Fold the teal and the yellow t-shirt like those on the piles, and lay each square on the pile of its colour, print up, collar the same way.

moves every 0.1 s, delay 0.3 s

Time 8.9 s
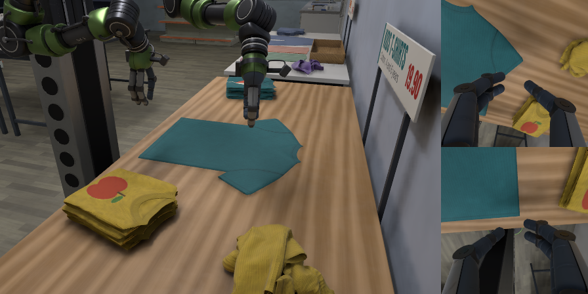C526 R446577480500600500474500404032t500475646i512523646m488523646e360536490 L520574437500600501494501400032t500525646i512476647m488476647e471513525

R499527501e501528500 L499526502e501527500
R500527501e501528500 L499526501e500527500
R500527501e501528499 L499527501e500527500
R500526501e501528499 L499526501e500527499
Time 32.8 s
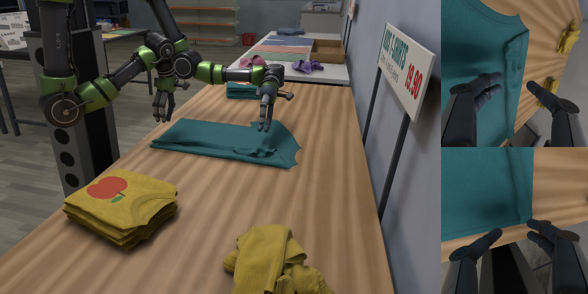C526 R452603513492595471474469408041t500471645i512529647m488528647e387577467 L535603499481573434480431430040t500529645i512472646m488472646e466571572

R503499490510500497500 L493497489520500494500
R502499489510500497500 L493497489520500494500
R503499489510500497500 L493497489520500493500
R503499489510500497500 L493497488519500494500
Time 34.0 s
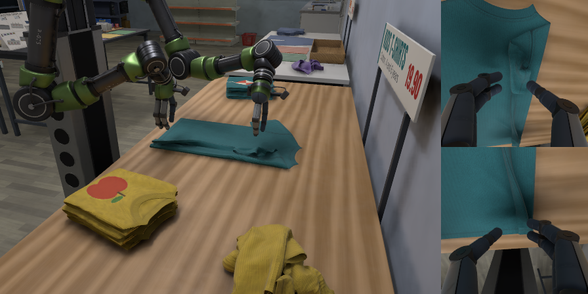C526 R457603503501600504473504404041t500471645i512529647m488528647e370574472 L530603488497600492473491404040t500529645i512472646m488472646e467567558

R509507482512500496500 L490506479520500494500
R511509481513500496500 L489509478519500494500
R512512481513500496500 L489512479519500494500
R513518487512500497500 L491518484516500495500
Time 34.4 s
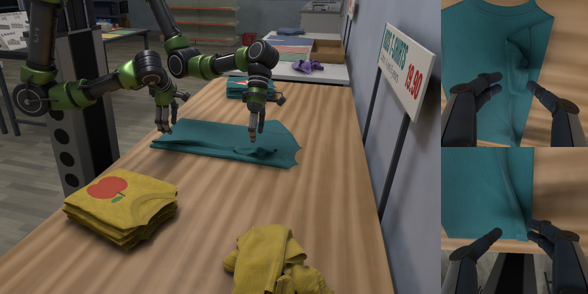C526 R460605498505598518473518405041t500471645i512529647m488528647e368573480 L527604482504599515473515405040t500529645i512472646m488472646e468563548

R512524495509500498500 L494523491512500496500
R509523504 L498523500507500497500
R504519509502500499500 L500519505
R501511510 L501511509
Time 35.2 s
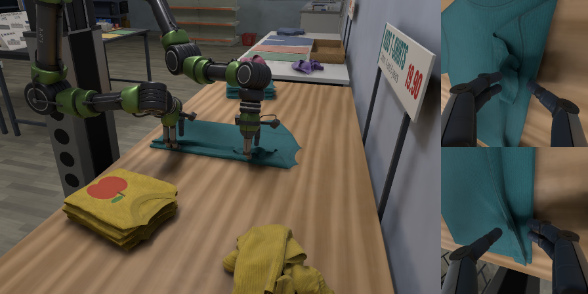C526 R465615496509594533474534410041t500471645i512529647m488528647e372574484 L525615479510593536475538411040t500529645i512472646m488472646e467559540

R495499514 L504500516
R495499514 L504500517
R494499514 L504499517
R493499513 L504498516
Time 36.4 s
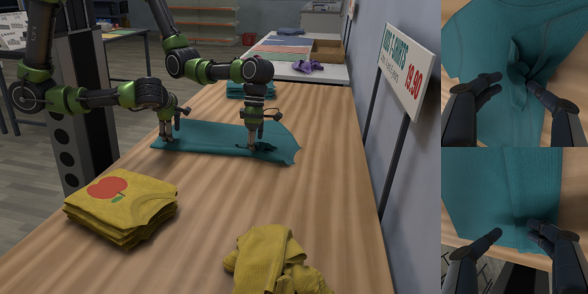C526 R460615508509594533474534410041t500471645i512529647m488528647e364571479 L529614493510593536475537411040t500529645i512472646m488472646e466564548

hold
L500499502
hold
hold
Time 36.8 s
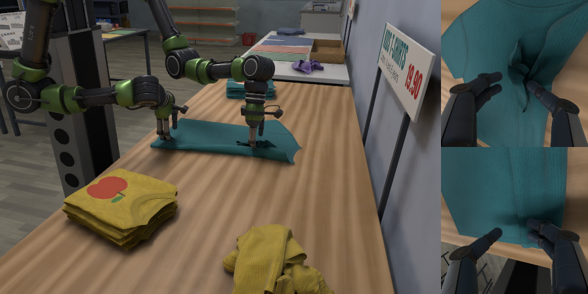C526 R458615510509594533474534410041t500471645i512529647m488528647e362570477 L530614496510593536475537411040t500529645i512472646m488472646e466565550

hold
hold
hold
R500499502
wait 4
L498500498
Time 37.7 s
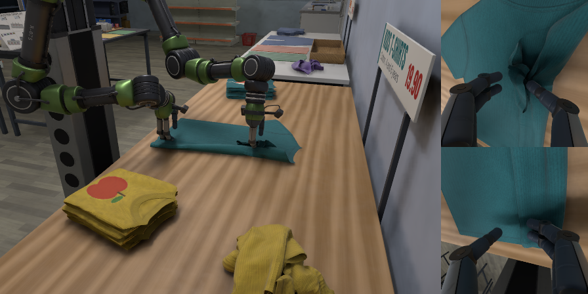C526 R458615510509594533474534410041t500471645i512529647m488528647e362571477 L530614496510593536475537411040t500529645i512472646m488472646e466565550

L498502495
L496504491
L496504488
L495503485
L494502484
L494501484
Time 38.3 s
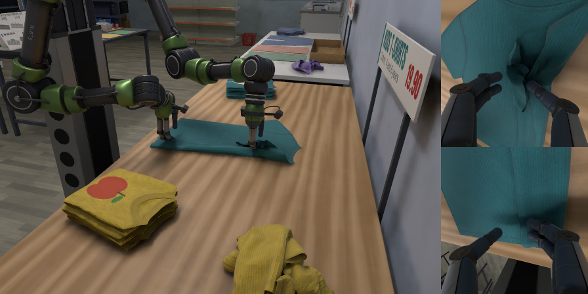C526 R458615510509594533474534410041t500471645i512529647m488528647e362571477 L529615494510593536475537411040t500529645i512472646m488472646e466564548

L494501484
L494500483
L494499483
L494499484
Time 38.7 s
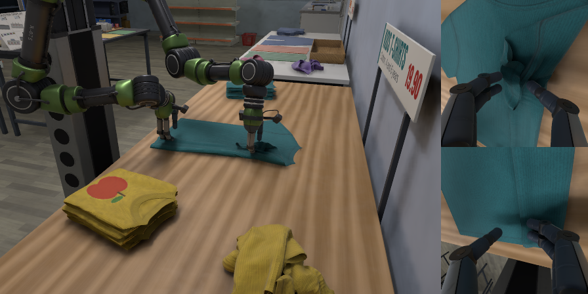C526 R458615510509594533474534410041t500471645i512529647m488528647e362571477 L528616488510593536475538411040t500529645i512472646m488472646e466562545

L494499484
L495499486
L496499489
hold
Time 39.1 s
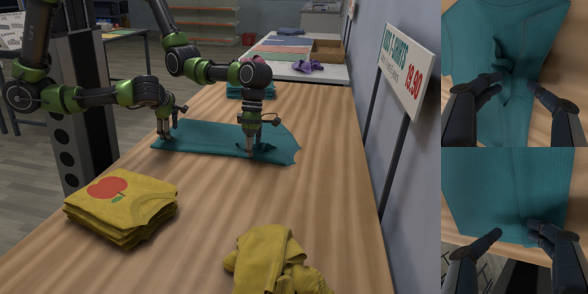C526 R458615510509594533474534410041t500471645i512529647m488528647e362571477 L526616483510593536475538411040t500529645i512472646m488472646e467560542

hold
hold
hold
L498495499498498500500t500495500i500505500m500505500
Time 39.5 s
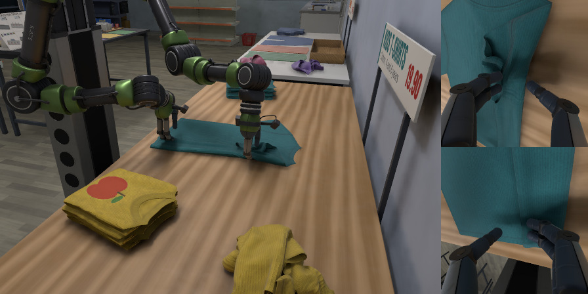C526 R458615510509594533474534410041t500471645i512529647m488528647e362571477 L525616479510593536475538411040t500529645i512472646m488472646e467559540

L498490498496496499500
L498483496493492499500t500499500i500501500m500501500
L499478497491488498500t500493498i500505499m500505499
L502478500490485498500t500499500i500501500m500501500
L504481503490483498500t500494499i500505499m500505499
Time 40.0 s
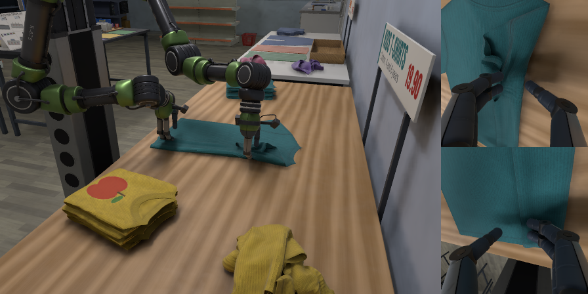C526 R458615510509594533474534410041t500471645i512529647m488528647e362571477 L525614478510594534477535409033t500525645i512476646m488475646e466560541

L508486506490482498500t500502501i500500501m500500501
L509490509491481499500
L510493511491481499500
L511495511491480499500
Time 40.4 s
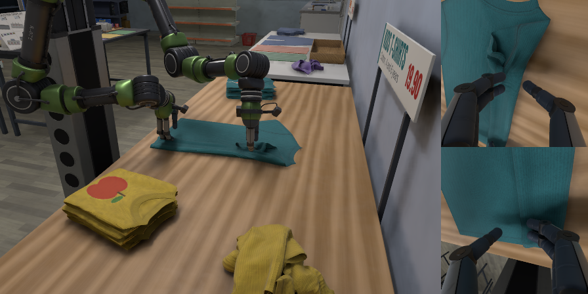C526 R458615510509594533474534410041t500471645i512529647m488528647e362571477 L526607478507597525494525403026t500521645i512478646m488478646e465563544

L511497512491480499500
L511498512491480499500
L512501513492481500500
L512504513492481500500
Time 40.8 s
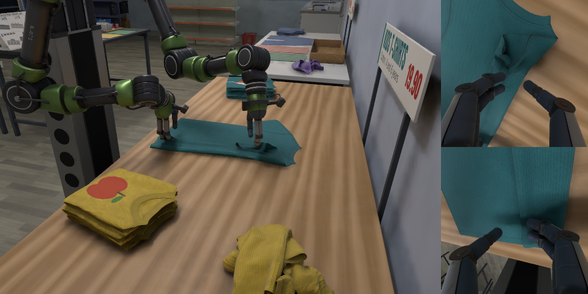C526 R458615510509594533474534410041t500471645i512529647m488528647e362571477 L529605481503599516515515402030t500524645i512477647m488477647e464565549

L512509512492481500500
L511515512493482500500
L509521509494486500500
L506525507496490500500
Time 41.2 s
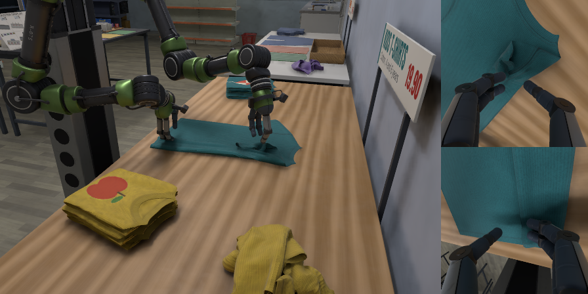C526 R458615510509594533474534410041t500471645i512529647m488528647e362571477 L533606484501600507537506407030t500524645i512477647m488477647e463567554

L503524504498494500500
L501519502499496500500
R499500500
L499505501
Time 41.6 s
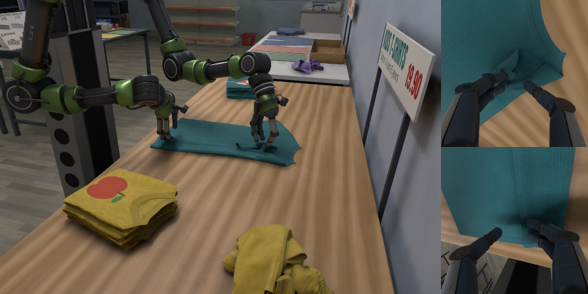C526 R458615510509594533474534410041t500471645i512529647m488528647e362571477 L536613487500600501551501414030t500524645i512477647m488477647e461569557

hold
hold
hold
Lt500496500i500505500m500505500
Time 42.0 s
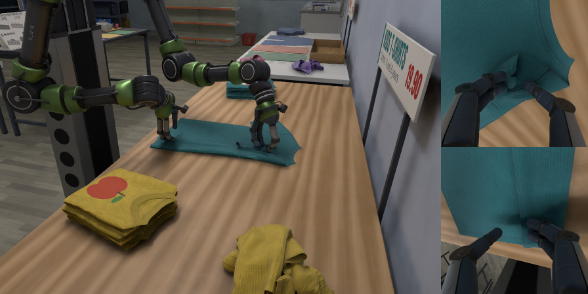C526 R458615510509594533474534410041t500471645i512529647m488528647e362570477 L536617487500600500553500415030t500524645i512477647m488477647e461569557

Lt500495500i500506500m500506500
Lt500495500i500506499m500506499
Lt500495500i500506499m500506499
Lt500495500i500506500m500506500
Lt500495500
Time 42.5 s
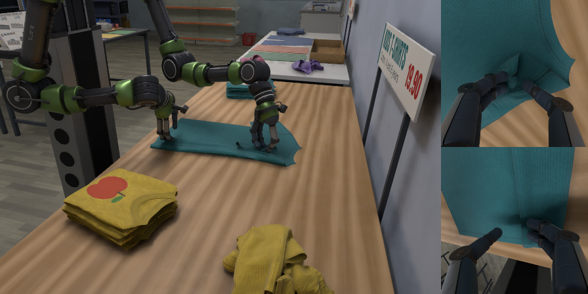C526 R458615510509594533474534410041t500471645i512529647m488528647e362570477 L536617487500600500553500415020t500520645i512482647m488482647e461569557

Lt500495500i500505500m500505500
Lt500495500i500505500m500506500
Lt500495500i500505500m500506500
Lt500495500i500505500m500505500
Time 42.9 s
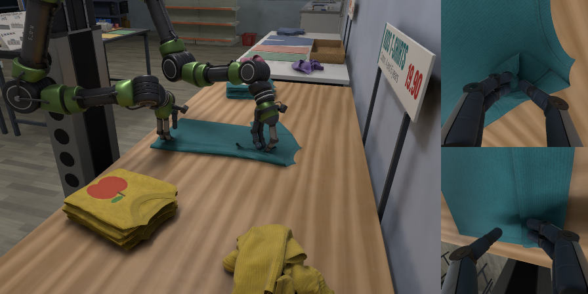C526 R458615510509594533474534410041t500471645i512529647m488528647e362570477 L536617487500600500553500415009t500514645i512488647m488488647e461569557

Lt500495500i500506500m500506500
Lt500495500i500506500m500506500
Lt500495500i500506500m500506500
Lt500495500
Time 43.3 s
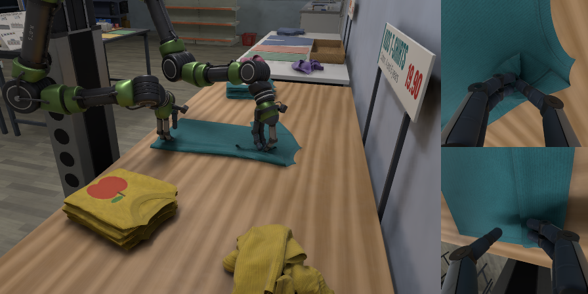C526 R458615510509594533474534410041t500471645i512529647m488528647e362570477 L536617487500600500553500415000t500508645i512494647m488494647e461569557

Lt500487493i500511494m500512494
Lt500474484i500522488m500522488
Lt500467476i500528482m500528482
hold
Lt500473480
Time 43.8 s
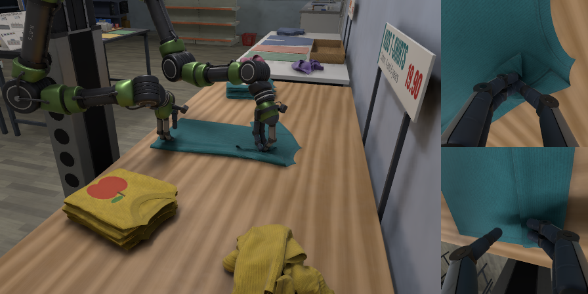C526 R458615510509594533474534410041t500471645i512529647m488528647e362570477 L536617487500600500553500415000t500503645i512499647m488499647e461569557

Lt500481485i500517489m500517489
Lt500483487i500514491m500514491
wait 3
L497497500499503500500
L495495499499506500500
L492493498499511500500
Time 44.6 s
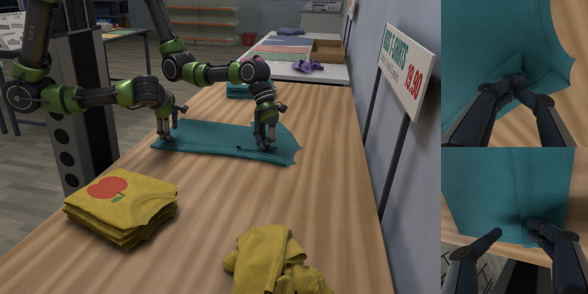C526 R458615510509594533474534410041t500471645i512529647m488528647e362570477 L536617487500600500553500415000t500491638i512509641m488509641e461569557

L490493498500515500500
L489494497500517500500
L489496497500518500500
L489498497500519500500t500514507i500487506m500487506
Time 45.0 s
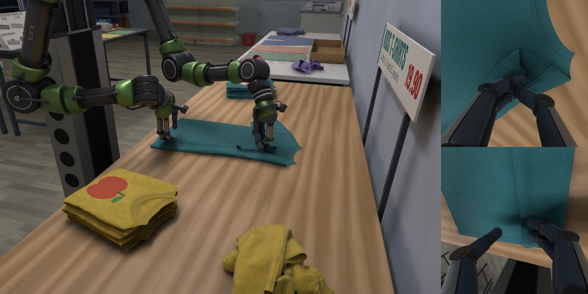C526 R458615510509594533474534410041t500471645i512529647m488528647e362570477 L534615486500600500544500410000t500491638i512509641m488509641e461570557

L490499497500519500500
L491500497500519500500
L492502497500519500500m500490503
L493506497500517500500m500490504
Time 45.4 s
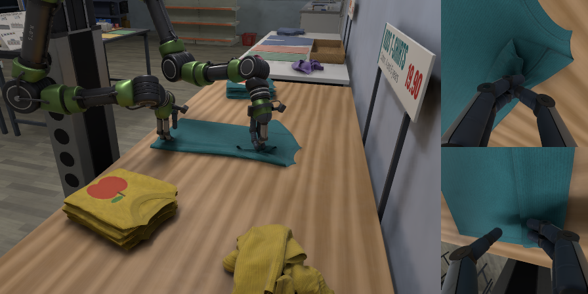C526 R458615510509594533474534410041t500471645i512529647m488528647e362570477 L531615485500600500525500403000t500494640i512505643m488506643e461570557

L494510498500515500500t500512505i500490504
L496512499500511500500
L498511500499507500500t500506504i500496503m500496503
L499507499t500496498i500505498m500505498
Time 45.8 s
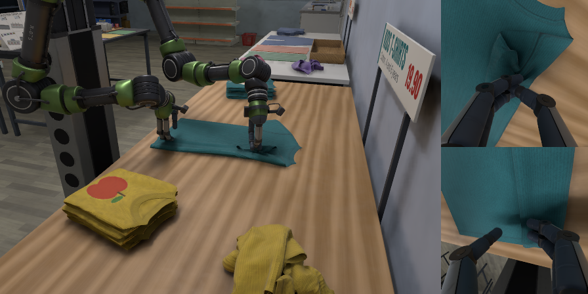C526 R458615510509594533474534410041t500471645i512529647m488528647e362570477 L529616484500600500505500400000t500494640i512505643m488505643e462569556

L499503496t500486490i500514492m500514492
L497501493500501500500t500481484i500518488m500518488
L496500490t500482485
L496500489t500482487m500515490
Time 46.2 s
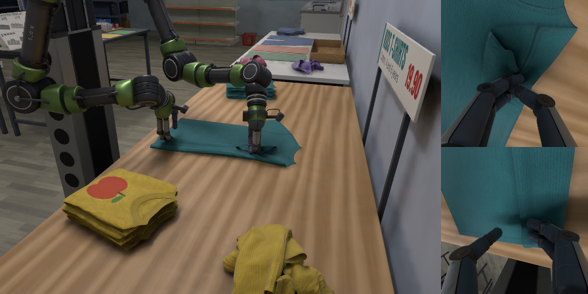C526 R458615510509594533474534410041t500471645i512529647m488528647e362570477 L528619483500600500499500400000t500492639i512507642m488508642e462569556

L496499488
L496499489i500514491
L496499489t500483487
L495499489
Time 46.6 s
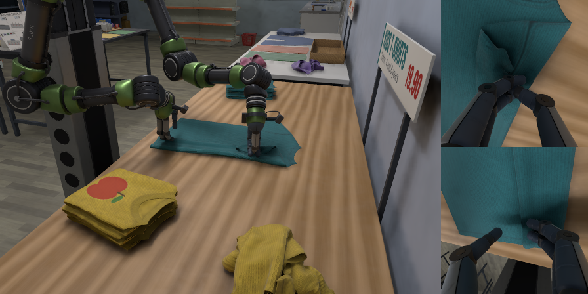C526 R458615510509594533474534410041t500471645i512529647m488528647e362570477 L527619480500600500498500400000t500491639i512509641m488510641e463568554

L496499488
L496499490
L497500492
hold
